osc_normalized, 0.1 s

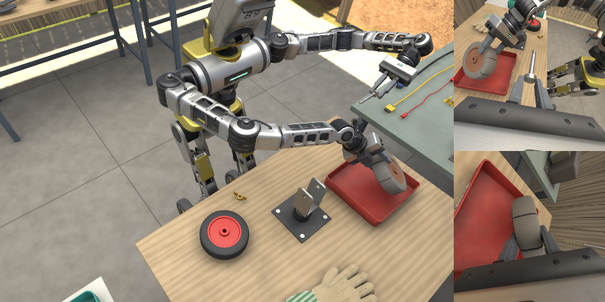R 592 217 129, 52 59 -62, 41 46 79, 44. L 424 358 239, 2 -82 -57, -100 -3 0, 23. Base. Camera 777 -563 918, -50 40 -77, 59 81 3

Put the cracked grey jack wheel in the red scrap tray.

[0.001, -0.001, -0.039, 0.000, 0.000, 0.000, 0.39, 0.000, 0.000, 0.000, 0.000, 0.000, 0.000, 1.00, 0.000, 0.000, 0.000]
